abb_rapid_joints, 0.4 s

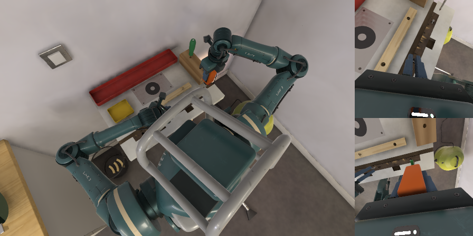R joints 125 80 -102 126 -72 104 48, 322 -332 193, 1 0 -100, -1 -100 0, 42. L joints 74 18 -89 119 -123 57 29, 335 -125 58, 15 -64 -75, -97 -23 0, 8. Torso joints 407. Base. Camera 43 95 884, 27 -25 -93, -60 -80 4
T_ROB_R: MoveAbsJ [125.1,80.3,-102.2,126.0,-72.1,104.3,47.9], vmax, fine, tool0;
T_ROB_R: g_MoveTo 41.8;
T_ROB_L: MoveAbsJ [74.0,18.1,-88.8,119.2,-123.4,56.8,28.7], vmax, fine, tool0;
T_ROB_L: g_MoveTo 7.7;
Set_torso [406.8];
Set_base [0.0,0.0,0.0];

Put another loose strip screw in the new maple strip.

T_ROB_R: MoveAbsJ [125.6,91.0,-99.3,119.1,-77.3,112.9,31.3], vmax, fine, tool0;
T_ROB_R: g_MoveTo 31.8;
T_ROB_L: MoveAbsJ [77.0,25.4,-87.6,112.0,-109.9,51.0,12.3], vmax, fine, tool0;
T_ROB_L: g_MoveTo 0.0;
Set_base [-0.2,0.1,0.0];
